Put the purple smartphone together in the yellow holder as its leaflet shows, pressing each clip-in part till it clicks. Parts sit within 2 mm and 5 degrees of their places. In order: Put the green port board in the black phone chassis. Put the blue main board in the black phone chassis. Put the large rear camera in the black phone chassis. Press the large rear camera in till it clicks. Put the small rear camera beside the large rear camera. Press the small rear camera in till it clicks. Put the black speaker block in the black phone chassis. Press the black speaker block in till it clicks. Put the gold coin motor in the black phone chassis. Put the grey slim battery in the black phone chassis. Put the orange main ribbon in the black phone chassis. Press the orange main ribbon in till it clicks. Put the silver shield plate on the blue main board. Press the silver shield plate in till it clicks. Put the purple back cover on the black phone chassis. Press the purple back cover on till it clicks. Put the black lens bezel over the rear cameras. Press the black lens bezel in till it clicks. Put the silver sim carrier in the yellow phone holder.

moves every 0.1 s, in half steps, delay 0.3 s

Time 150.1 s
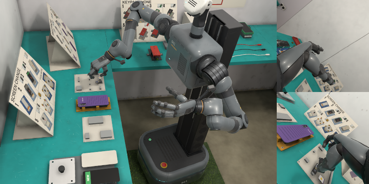C543 R462772573483598496411483457024t517518608i526574609m506543574r487540566e519712671 L541697457414490550550500586096t517513622i529394624m506393625r482393621e648764490

R502508523501532485500e490496493
R501522521502530487500
R500540518501524489500
R501552512501514494500
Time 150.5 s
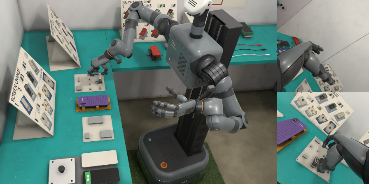C543 R463773579493600499402493481024t517518608i526574609m506543574r487540566e518712670 L541697457414490550550500586096t517513622i529394624m506393625r482393621e648764490

R501550503
R500538500
R500526500
R500514500
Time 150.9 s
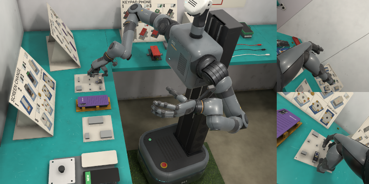C543 R464780583501600500400501498024t517518608i526574609m506543574r487540566e517716669 L541697457414490550550500586096t517513622i529394623m506393625r482393621e648764491

hold
hold
hold
hold
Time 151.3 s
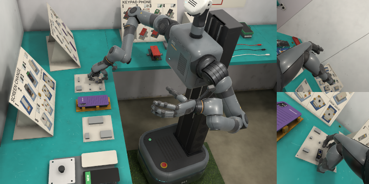C543 R464786583501600500400501498024t517518608i526574609m506543574r487540566e517720668 L541697457414490550550500586096t517513622i529394624m506393625r482393621e648764491

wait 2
R503510499
R503516499
R500518500
R500514500
hold
R500504500
